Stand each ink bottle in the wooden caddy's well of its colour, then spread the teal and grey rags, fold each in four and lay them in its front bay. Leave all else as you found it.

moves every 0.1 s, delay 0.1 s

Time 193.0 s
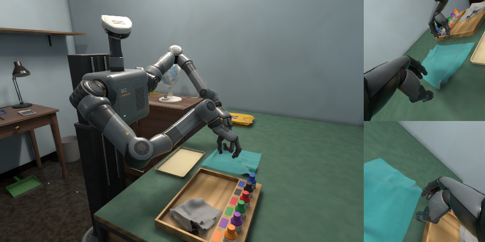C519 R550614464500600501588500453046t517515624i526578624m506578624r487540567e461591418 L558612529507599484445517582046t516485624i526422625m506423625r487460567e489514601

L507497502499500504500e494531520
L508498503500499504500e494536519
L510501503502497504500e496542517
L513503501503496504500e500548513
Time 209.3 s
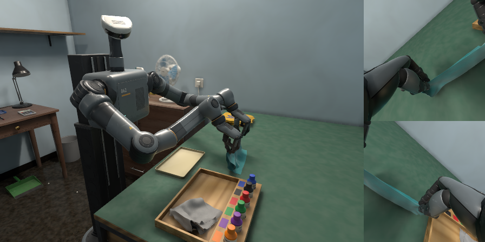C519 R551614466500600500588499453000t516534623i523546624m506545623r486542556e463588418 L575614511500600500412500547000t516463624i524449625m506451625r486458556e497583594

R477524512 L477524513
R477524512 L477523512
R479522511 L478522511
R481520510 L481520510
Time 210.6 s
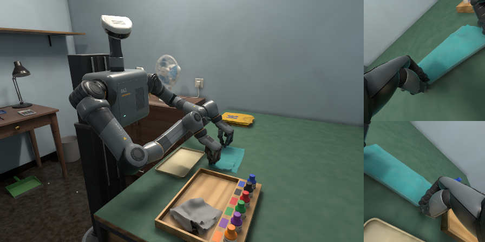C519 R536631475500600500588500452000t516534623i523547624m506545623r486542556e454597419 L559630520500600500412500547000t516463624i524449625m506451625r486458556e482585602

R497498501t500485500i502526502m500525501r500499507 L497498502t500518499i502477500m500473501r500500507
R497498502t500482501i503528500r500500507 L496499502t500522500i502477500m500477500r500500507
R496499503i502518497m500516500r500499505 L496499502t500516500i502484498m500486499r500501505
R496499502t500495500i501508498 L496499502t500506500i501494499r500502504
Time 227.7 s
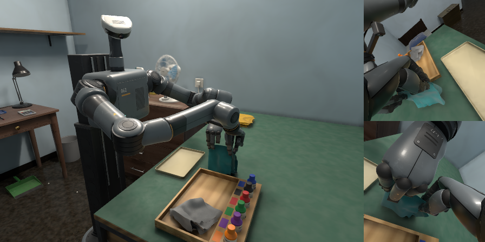C519 R550609452500600500559500581000t517535625i524551625m506551625r486543556e456566391 L531607462500600501537500593000t516462624i524448625m506449625r486458556e517579564

R484513469 L483514469
R484513469 L483514469500500500500
R483513469 L484514470
R483514469 L484514471
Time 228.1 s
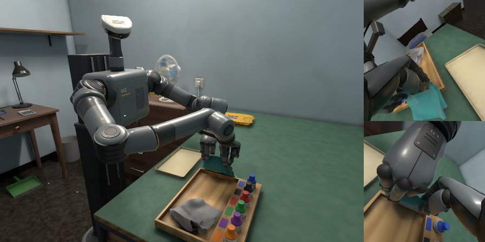C519 R542615438500600500559500581000t517535625i524551625m506551625r486543556e446568385 L524614448500600501537499593000t516462624i524448625m506449625r486458556e518583553

R484514471 L484514471
R486513473e481497490 L485514472
R487513474e483498492 L486514474
R487513475e484499493 L487514476
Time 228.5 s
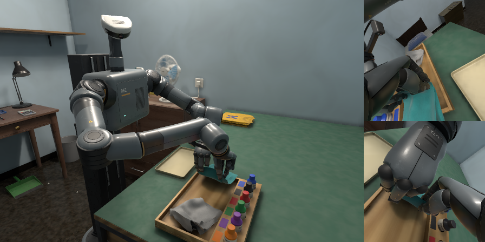C519 R536621426500600500559500581000t517535625i524551625m506551625r486543556e437568381 L517620436500600501537499593000t516462624i524448625m506449625r486458556e516585542

R487514476e484500494 L488514477
R488512478e488502496 L488513479
R490510481 L490511482
R493506486 L493508486
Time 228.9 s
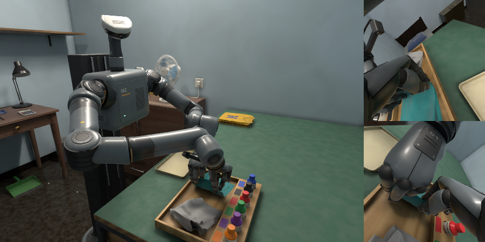C519 R530627416500600500559500581000t517535625i524551625m506551625r486543556e431568379 L512626426500600501538499593000t516462624i524448625m506449625r486458556e514587534

R495504492 L495505491
R498502496
hold
L500500500
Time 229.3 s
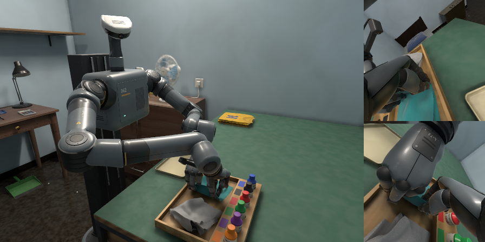C519 R529628412500600500559500581000t517535625i524551625m506551625r486543556e430568379 L510628422500600501537499593000t516462624i524448625m506449625r486458556e514587532

hold
L500500500
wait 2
R499499500t502515495i500496499m500500498r500499502 L500499500t502489495i500504498m500501497r500500502
R499498499t500497498i501513501m500514500r500499505 L499498499t501507499i501487501m500486500r500502506
R499498498t500484499i502521500m500521500r500498509 L499498498t501519500i502479500m500479500r500501507
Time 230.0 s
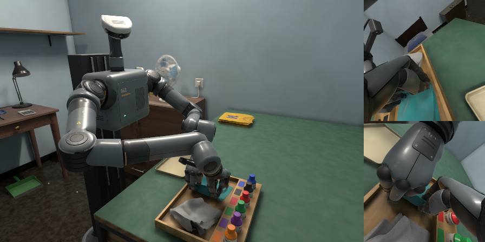C519 R528628413500600500559500581000t517536625i524552625m506552624r487542557e430568378 L510628422500600501537500593000t516462623i524447626m506448625r487458557e514587531

R499499497t500480499i502524498m500522500r500498508 L498499497t500523501i502480500m500478500r500500507
R498499497i502517499r500499505 L498499497t500516501i501486499r500501505
R498499497t500493500i501507500r500500502 L498499497t500506500
R498499497i500501500 L498499497m500498500
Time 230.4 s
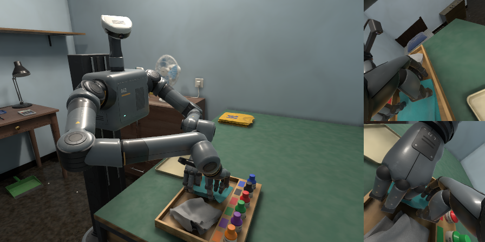C519 R528628411500600500559500581041t517518623i526576625m506575624r487540566e429568378 L509627421500600501537500593041t517482624i526425625m506425624r487459566e513587530

R498498497 L499498497
R498492498 L499492497
R499485498 L498485498
R499479498 L498480498
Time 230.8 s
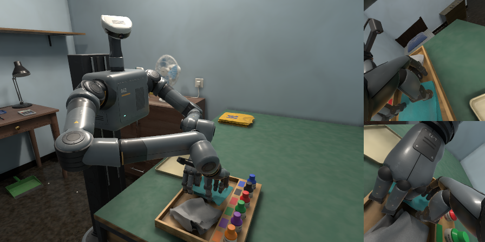C519 R527625410500600500559500581043t517517624i526576625m506576624r487540566e428566377 L509625420500600501537500593042t517482624i526424625m506424624r487460566e514586529

R498477498 L499477499
R497477496500501500500 L500476501500499500500
R495478494500504500500 L502478505500496500500
R491482491500513500500 L505483512500487500500
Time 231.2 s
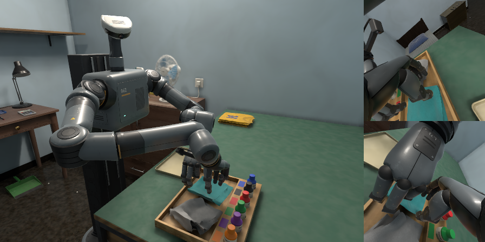C519 R526616408500600500560500580043t517517624i526576625m506576624r487540566e425562376 L509615420500600500536500593042t517482624i526424625m506424624r487460566e516583529

R488487488500521500500e473483492 L508487519500479500500
R485489486500525500500 L510489523500475500500
R484490485500526500500 L511490525500474500500
R484491485500525499500 L512491526500475500500
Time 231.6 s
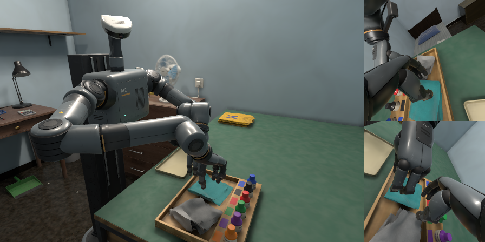C519 R521610403500600500582500557043t517517624i526576625m506576624r487540566e413555373 L512609428500600500505500600042t517482624i526424625m506424624r487460566e516586539

R485491485500525499500 L512492526500475500500
R485490485500525500500 L512491525500475500500
R485490485501525500500 L511491525501475500500
R485491485501526500500 L511491525501474500500
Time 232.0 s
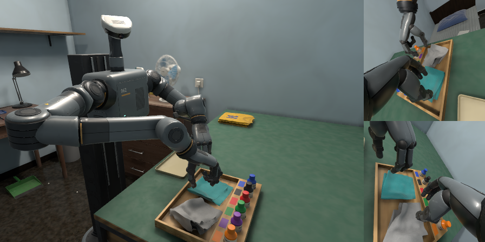C519 R514606396500600500597500523043t517517624i526576625m506576624r487540566e401547373 L518605439500600499467501595042t517482624i526424625m506424624r487460566e514589548

R485491486500525500500 L511491524501475500500
R488493489500520500500 L509493520501481500500
R492495492500514500500 L507496514501487500500
R496498496500507500500 L504498507501493500500
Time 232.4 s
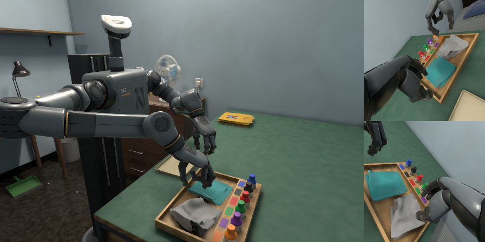C519 R508602391500600500599500489043t517517624i526576625m506576624r487540566e395542374 L522602449499600499439500579042t517482624i526424625m506424624r487460566e512591551

R499500498
hold
hold
hold
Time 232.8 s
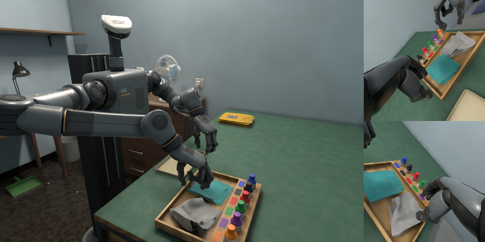C519 R508602390500600500599500486043t517517624i526576625m506576624r487540566e395541374 L522601450499600500436499577042t517482624i526424625m506424624r487460566e512591551

R502501501500496498500
R504503501501491496500
R507506501502485495500
R509508502504481493500
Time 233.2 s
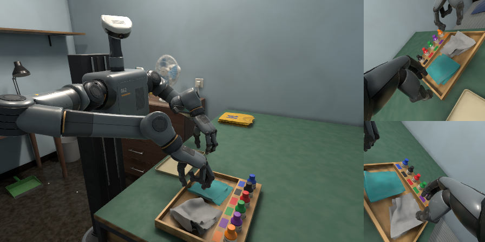C519 R509603390504600501600496495043t517517624i526576625m506576624r487540566e395542374 L522601450499600500436499577042t517482624i526424625m506424624r487460566e512591551

R511508503504479492500
R511508502503479492500
R511508502503479492500
R511508502504479492500
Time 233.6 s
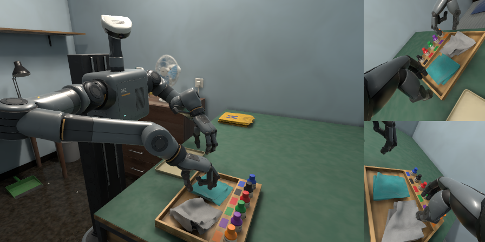C519 R514606392514599509595484525043t517517624i526576625m506576624r487540566e398546373 L522601450499600500436499577042t517482624i526424625m506424624r487460566e512591551

R511508502504478491500
R511508503504478491500
R511508503503478492500
R511508502503479492500
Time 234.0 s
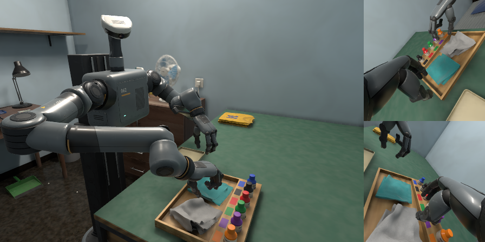C519 R519610393522595521580470552043t517517624i526576625m506576624r487540566e405558374 L522601450499600500436499577042t517482624i526424625m506424624r487460566e512591551

R511509502504479492500
R510511502503480492500
R507517502502486495500
R503522501501494498500e513512505
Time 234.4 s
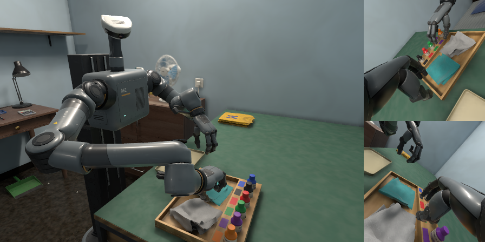C519 R524614394526591533557458571043t517517624i526576625m506576624r487540566e416571377 L522601450499600500436499577042t517482624i526424625m506424624r487460566e512591551

R501524501e506508504
R500522500e504509504
R499519500e502507503
R499514500
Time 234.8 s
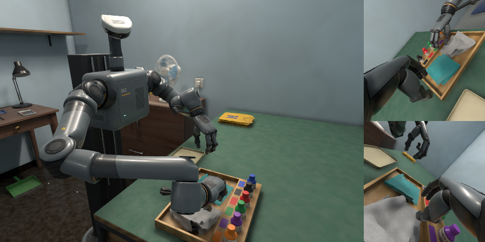C519 R524624394525590534554457572043t517517624i526576625m506576624r487540566e418574378 L522601450499600500436499577042t517482624i526424625m506424624r487460566e512591551

R500509499
R500506500
R500503500
R500502500
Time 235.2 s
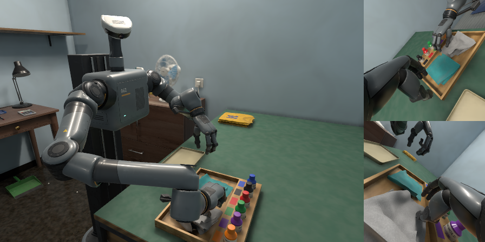C519 R524627394525591534554458572042t517517624i526576625m506576624r487540566e419575379 L522601450499600500436499577042t517482624i526424625m506424624r487460566e512591551

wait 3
R500502501
R501502503t500499500
R502503506
R503503510
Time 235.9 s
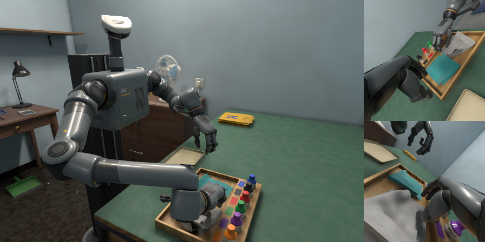C519 R525628395525591534555458573041t517518624i526576625m506576624r487540566e419575379 L522601450499600500436499577042t517482624i526424625m506424624r487460566e512591551

R503502512
R503502513
R503502513
R504502513t501498500
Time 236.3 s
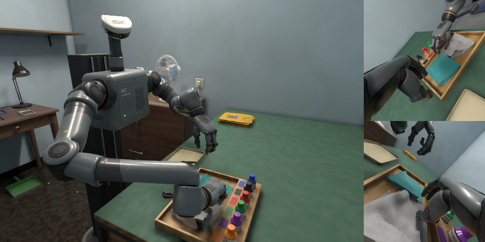C519 R526628400525591534554458573041t517518623i526576625m506576624r487540566e419576379 L522601450499600500436499577042t517482624i526424625m506424624r487460566e512591551

R503502512
R502500508t501497500
R501497503
R500486501
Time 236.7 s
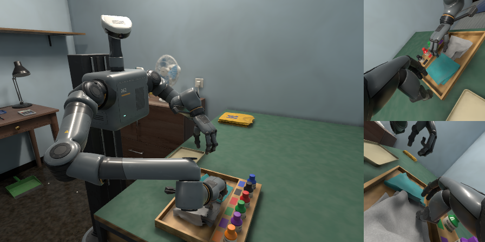C519 R527627403525591534554458573042t517517623i526576625m506576624r487540566e419576379 L522601450499600500436499577042t517482624i526424625m506424624r487460566e512591551

R499475499500501500500
R498469496498505502500t500501500e490478490
R496470494496509504500t499501500
R496476494495509503500
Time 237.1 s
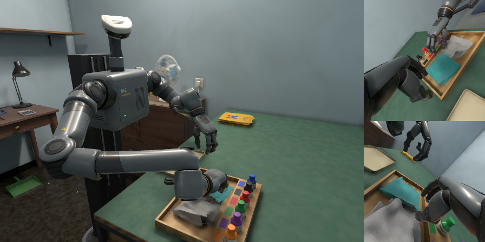C519 R526617402525592531559461570043t517516623i526576625m506576624r487540566e415568376 L522602450499600500436499577042t517482624i526424625m506424624r487460566e512591551

R498483496497507502500
R499492498499504501500t500501500
R500498499
R500500500
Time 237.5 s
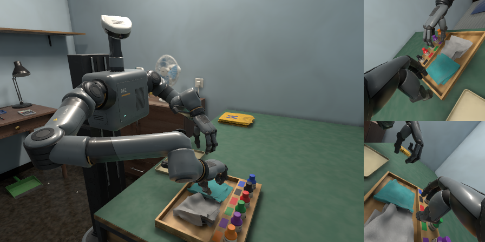C519 R525611400524594525566465566042t517517623i526576625m506576624r487540566e412564374 L522601450499600500436499577042t517482624i526424625m506424624r487460566e512591551

hold
hold
R496502495
R491505488500501500500
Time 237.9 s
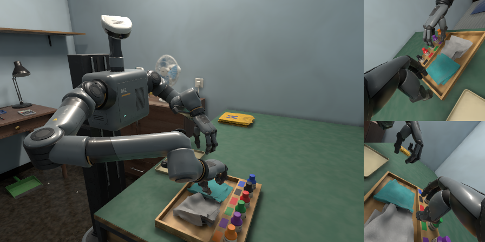C519 R525611399525594525566465566042t517517623i526576625m506576624r487540566e412564374 L522601450499600500436499577042t517482624i526424625m506424624r487460566e512591551

R485508481
R481510477500502500500
R482512477500502501500
R485513481
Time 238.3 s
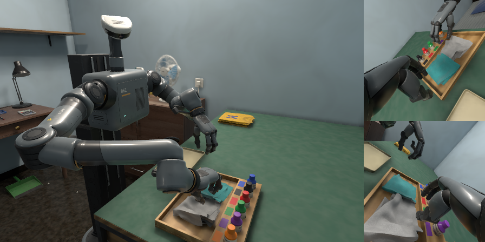C519 R518616390525594524568465565042t517517623i526576625m506576624r487540566e406564375 L522601450499600500436499577042t517482624i526424625m506424624r487460566e512591551

R492514489500501500500e494501501
R497515496e499503501
R500515500e502504501
R500515501e502508502
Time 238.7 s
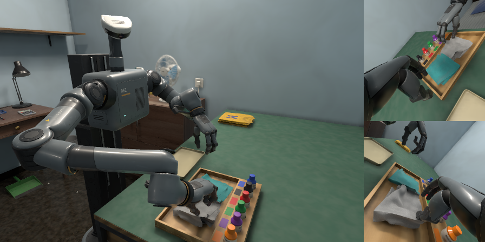C519 R515622388525594524569465564042t517517623i526576625m506576624r487540566e405565375 L522601450499600500436499577042t517482624i526424625m506424624r487460566e512591551

R500515500e503508502
R500515500
R500511500
R500507500
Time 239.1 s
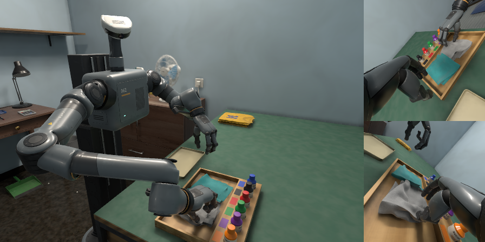C519 R516628388525594524569465564042t517518623i526576625m506576624r487540566e406568376 L522601450499600500436499577042t517482624i526424625m506424624r487460566e512591551

R499502497
R497501495
R495501492
R495501491t500498500
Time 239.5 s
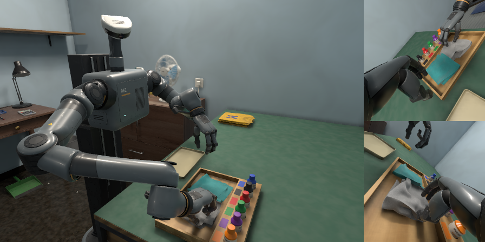C519 R514628385525594524569465564040t517519623i526576625m506576624r487540566e405569376 L522601450499600500436499577042t517482624i526424625m506424624r487460566e512591551

R496501494t500497501
R498500498
R499493499t500496501
R500485500
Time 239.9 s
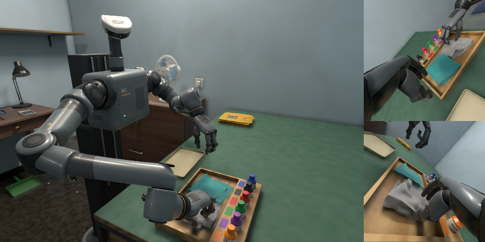C519 R513627384525594524569466564042t517518624i526576625m506576624r487540566e404568376 L522601450499600500436499577042t517482624i526424625m506424624r487460566e512591551

R500479500
R499478500t500500499
R498479500499502501500t500501499
R495480498499506503500
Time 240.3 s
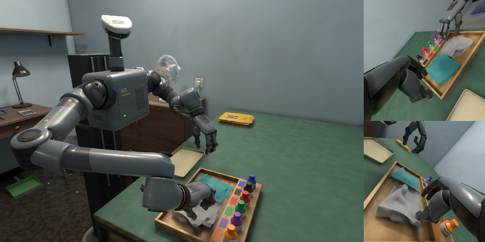C519 R513618384525594523570466563043t517517623i526576625m506576624r487540566e402563375 L522601450499600500436499577042t517482624i526424625m506424624r487460566e512591551

R491482495498513505500t500501500e485469496
R488484493497519508500
R487484493497521509500
R486485493497522509500
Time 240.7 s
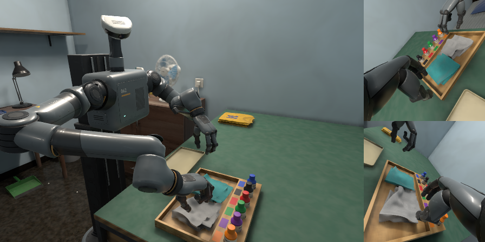C519 R508611380519597514586477545042t517518623i526576625m506576624r487540566e395548374 L522601450499600500436499577042t517482624i526424625m506424624r487460566e512591551

R486486492496522509500
R486486492496522509500
R486485492497523508500
R486486492497522508500
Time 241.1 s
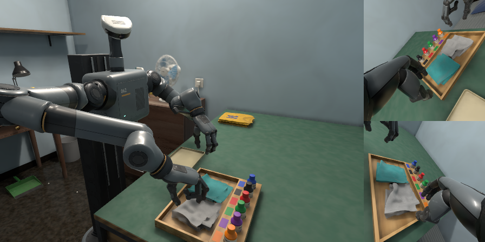C519 R501605376508600504599492514042t517518623i526576625m506576624r487540566e389532377 L522601450499600500436499577042t517482624i526424625m506424624r487460566e512591551

R489489493498518507500
R493492495498513505500
R497496497499507502500
R499499499
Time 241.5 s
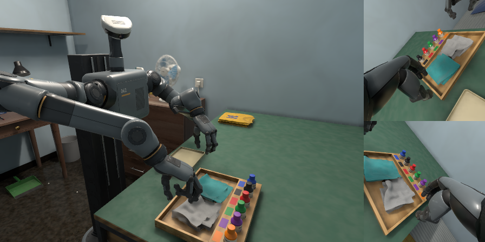C519 R498602374501600500600499494042t517518623i526576625m506576624r487540566e387527379 L522601450499600500436499577042t517482624i526424625m506424624r487460566e512591551

hold
hold
hold
L499502492498501499500
L497504482496502498500
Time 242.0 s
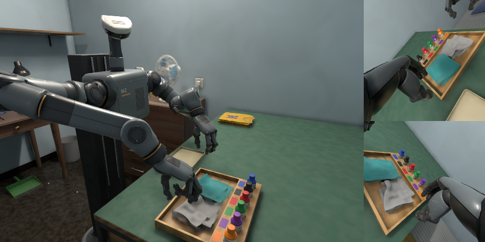C519 R497602374501600500600499494042t517518623i526576625m506576624r487540566e387527379 L522602449500600499436501577042t517482624i526424625m506424624r487460566e512591550

L496507471495503496500
L495509463493504495500
L495511459492505495500
L495511459492505495500
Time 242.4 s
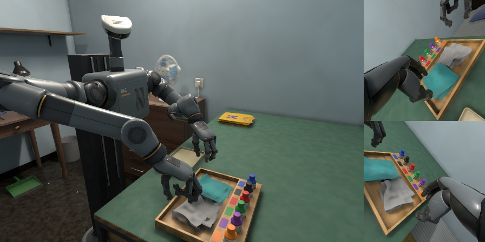C519 R497602374501600500600499494042t517518623i526576625m506576624r487540566e387527379 L521606433506599490441511580042t517482624i526424625m506424624r487460566e511593542

L495510459492505495500
L494510459492506495500e496501479
L494511459492506494500e495500480
L495511460491505494500e493502479
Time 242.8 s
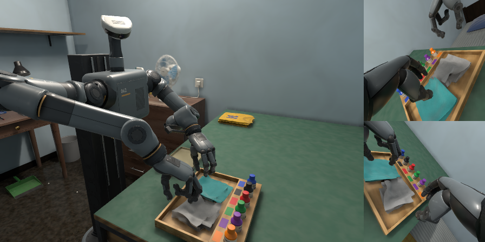C519 R498602374501600500600499494042t517518623i526576625m506576624r487540566e387527379 L518610415512597479449524583042t517482624i526424625m506424624r487460566e509593532

L495511460491505495500
L495512463492505496500
L495514473494503497500
L495517485497502498500
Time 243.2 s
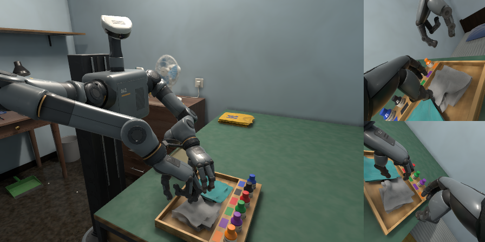C519 R497602374501600500600499494042t517518623i526576625m506576624r487540566e387527379 L516615399516593468456536583042t517482624i526424625m506424624r487460566e505594524

L495519494498501499500
L494519499
L494516502
L493512503
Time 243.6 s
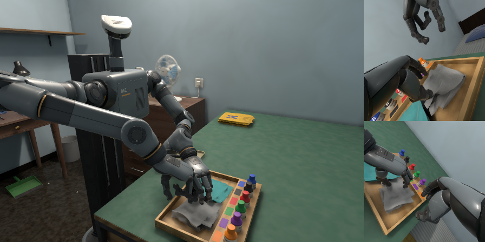C519 R498602374501600500600499494042t517518623i526576625m506576624r487540566e387527379 L514623398517593467457537583042t517482624i526424625m506424624r487460566e502598524

L492511504
L492510504
L492507504
L492504504
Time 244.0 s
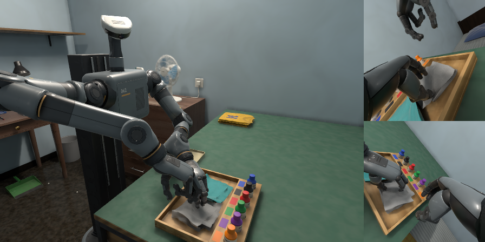C519 R498602374501600500600499494042t517518623i526576625m506576624r487540566e387527379 L510627400517593467458537582041t517481624i526424625m506424624r487460566e499600525

L492503504t500502500e499501503
L492502504
Lt500504500
L499498501t500504500
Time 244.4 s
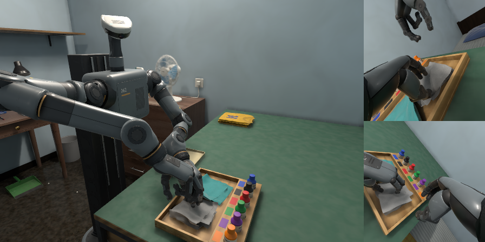C519 R497602374501600500600499494042t517518623i526576625m506576624r487540566e387527379 L507627401517593466458537582040t517480623i526424625m506424624r487460566e499601526

L500490501t500505500
L500482501
L500478500t500501500
L501478502t500499500
